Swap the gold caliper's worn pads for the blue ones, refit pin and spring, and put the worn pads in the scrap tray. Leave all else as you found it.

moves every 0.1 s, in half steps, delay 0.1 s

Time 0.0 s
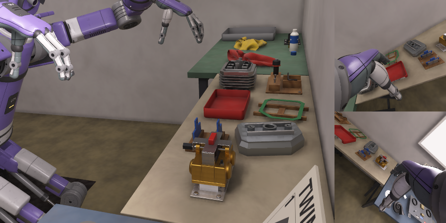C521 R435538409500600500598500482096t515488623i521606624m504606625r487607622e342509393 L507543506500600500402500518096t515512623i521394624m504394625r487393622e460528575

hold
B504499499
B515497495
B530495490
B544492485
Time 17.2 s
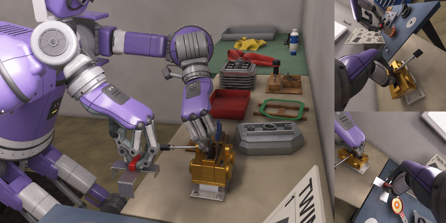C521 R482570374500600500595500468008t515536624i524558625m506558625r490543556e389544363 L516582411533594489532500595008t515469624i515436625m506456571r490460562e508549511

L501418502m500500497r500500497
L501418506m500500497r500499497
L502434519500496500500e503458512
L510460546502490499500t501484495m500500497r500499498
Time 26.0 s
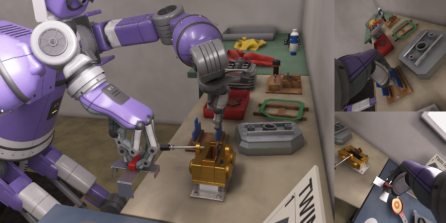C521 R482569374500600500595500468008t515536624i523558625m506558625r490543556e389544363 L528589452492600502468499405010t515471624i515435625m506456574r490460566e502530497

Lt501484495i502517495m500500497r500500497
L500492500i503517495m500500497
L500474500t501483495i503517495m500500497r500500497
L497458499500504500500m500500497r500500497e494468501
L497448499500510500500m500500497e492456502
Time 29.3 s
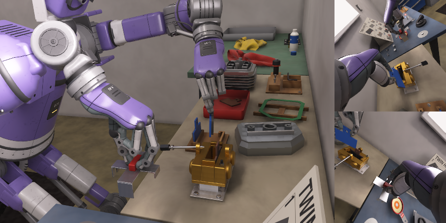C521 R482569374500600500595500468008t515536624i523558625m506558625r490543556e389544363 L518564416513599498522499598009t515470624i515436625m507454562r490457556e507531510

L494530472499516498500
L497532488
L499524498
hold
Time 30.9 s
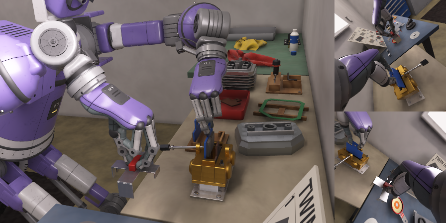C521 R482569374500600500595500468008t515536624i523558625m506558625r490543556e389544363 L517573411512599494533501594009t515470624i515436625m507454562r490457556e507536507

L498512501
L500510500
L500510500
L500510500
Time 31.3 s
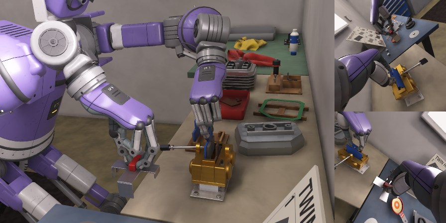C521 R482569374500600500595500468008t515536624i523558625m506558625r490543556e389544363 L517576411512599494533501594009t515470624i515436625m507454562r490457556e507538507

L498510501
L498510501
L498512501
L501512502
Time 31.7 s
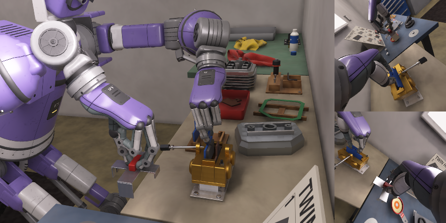C521 R482569374500600500595500468008t515536624i523558625m506558625r490543556e389544363 L517578411512599494533501594009t515470624i515436625m507454562r490457556e507539507

L501512502
Rt500513496i500495499m499492496 L498510501
L498510501
L498510501
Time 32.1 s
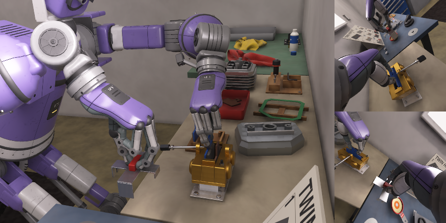C521 R482569374500600500595500468008t515536624i524558625m506558625r490543556e389544363 L517581411512599494533501594009t515470624i515436625m507454562r490457556e507540508

L500510500
L500510500
L500510500t500491498i501509498
Lt500499500i500501500
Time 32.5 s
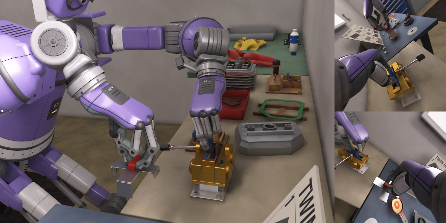C521 R482569374500600500595500468008t515536624i524558625m506558625r490543556e389544363 L517583411512599494533501594009t515470624i515436625m507454562r490457556e507542508

Lt500501500i500499500
Lt500501500i500499500
Lt500502500i500498500
Lt500503500i500498500
Li500497500
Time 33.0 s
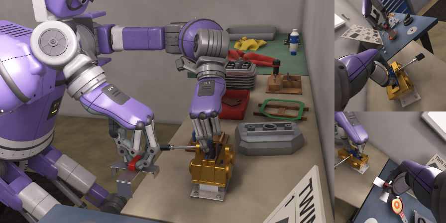C521 R482569374500600500595500468008t515536624i524558625m506558625r490543556e389544363 L517584411512599494533501594013t515472624i515434626m507454562r490457556e507542508

Lm500501503r500501503
Lt500501500m500501506r500502506
Lt500501500r500502508
Lm500499505
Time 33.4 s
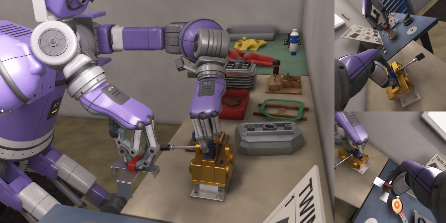C521 R482569374500600500595500468008t515536624i524558625m506558625r490543556e389544363 L517584411512599494533501594016t515475624i515431626m507456565r490458558e507542508

Lm500499504r500500504
Lm500500502
Lm500500502r500500502
hold
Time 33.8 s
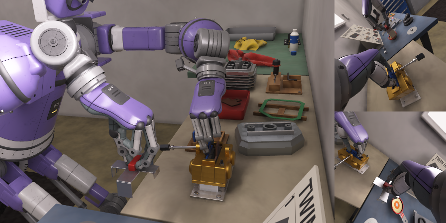C521 R482569374500600500595500468008t515536624i524558625m506558625r490543556e389544363 L517584411512599494533501594017t515475624i515431626m507455571r490459566e507542508

L502500499500500496500m499500502
L504498498498500490500e502488504
L509498496494500483500
L513500494492500477500m500501501
L513500494494500477500
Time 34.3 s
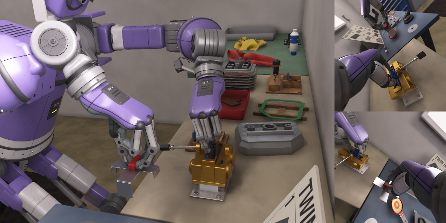C521 R482569374500600500595500468008t515536624i524558625m506558625r490543556e389544363 L518583411519598493533501594017t515475624i515431626m506455573r490460566e508540509

L511500495496500482500m500501501
L507500497497500488500m500500501
L504502500m500500501
Ri499494498m500493497 L501504502
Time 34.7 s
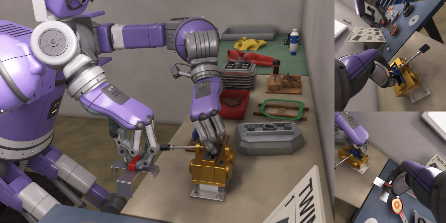C521 R482569374500600500595500468008t515536624i524558625m506558625r490543556e389544363 L521583409532594489533500594017t515475624i515431626m506456574r490460566e508539510

hold
hold
hold
Lt500495500i500506500
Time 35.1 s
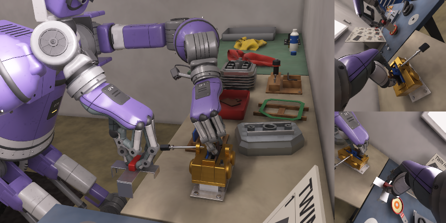C521 R482569374500600500595500468008t515536624i524558625m506558625r490543556e389544363 L521584410532594489533500594017t515475624i515431626m506456574r490460566e508540510

L501500497500498500500
Lt500495500i500506500
L500500500t500498500i500502500
Lt501494498i501508498m500500499r500500499
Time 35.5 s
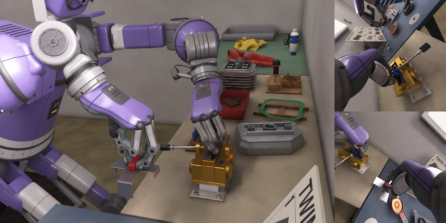C521 R482569374500600500595500468008t515536624i524558625m506558625r490543556e389544363 L521584409533594489532500595011t515472625i515435626m506456574r490460566e508540510

Lt501487496i502515495m500500497r500500497
Lt502482494i503520493
Lm500500497r500500497
L500498500t502482495m500500497r500500497
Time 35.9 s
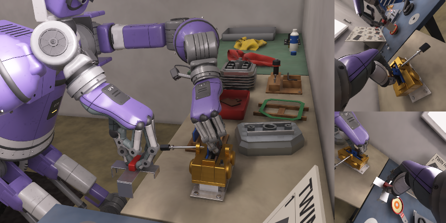C521 R482569374500600500595500468008t515536624i524558625m506558625r490543556e389544363 L521584409533594489532500595009t515471624i515437625m506456572r490459563e508540510

L500484500m500500497
L500466500t501482494m500500497r500500497
L500440500e497466499
L500420500m500500497r500499497e495452498
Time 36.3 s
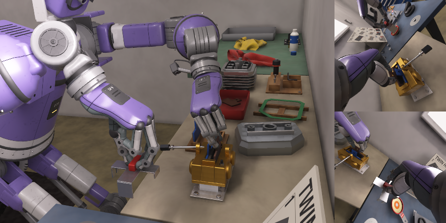C521 R482570374500600500595500468008t515536624i524558625m506558625r490543556e389544363 L521579410532594489532500595009t515471624i515437625m506456568r490459560e508538510

L500418504
L500432515500496500500m500500497r500499498
Rt501513496i498494498 L505460540500490500500
L510478568501484497500m500499498r500499499
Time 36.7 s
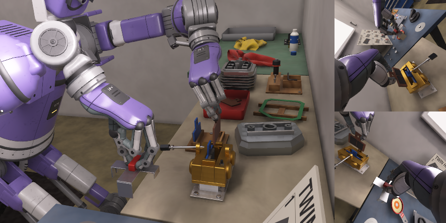C521 R482570374500600500595500468008t515536624i524558625m506558625r490543556e389544363 L521563413533594490529500596009t515470624i515437625m506456565r490458557e508528513

L514494597501476497500e512478596
L516498616501472497500
L521502629501468497500
L519502630501468497500
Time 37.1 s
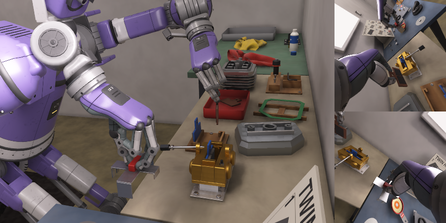C521 R482570374500600500595500468008t515536624i523558625m506558625r490543556e389544363 L524562433536593496513499599009t515470624i515437625m506455563r490457556e509525529

L518502628501468497500e482494614
L518500628501468497500e474496609
L519500630501468497500e465498609
L520502628503470496500
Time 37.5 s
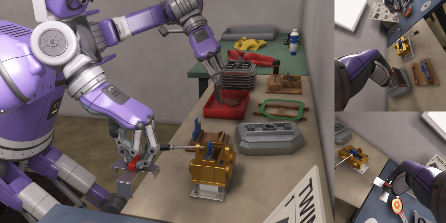C521 R482570374500600500595500468008t515536624i523558625m506558625r490543556e389544363 L529563465539592506486500599009t515470624i515437625m506455563r490457556e504525560

L521500629503468496500
L520504628502468499500
L518512620501470497500
L515524603501476497500e447522571
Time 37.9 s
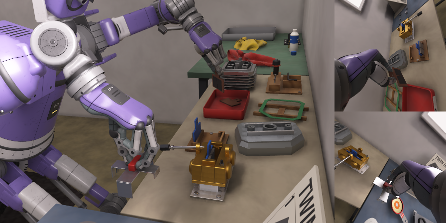C521 R482569374500600500595500468008t515536624i523558625m506558625r490543556e389544363 L533564492539591514464500593009t515470624i515437625m506455563r490457556e493529581

L511546572502482499500e461522549
L508560545502488499500e475524532
L504558522
L502544510502498499500
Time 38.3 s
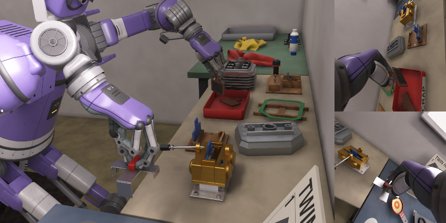C521 R482569374500600500595500468008t515536624i523558625m506558625r490543556e389544363 L535575503538591519456500590009t515470624i515437625m506455563r490457556e487534588

L498522501
L499506498
hold
hold
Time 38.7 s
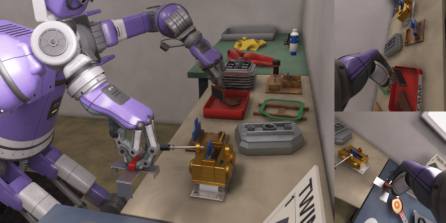C521 R482570374500600500595500468008t515536624i523558625m506558625r490543556e389544363 L535578504538590519455500589009t515470624i515437625m506455563r490457556e487535588

L498518501
L497536499
L497552499
L498554501498498501500
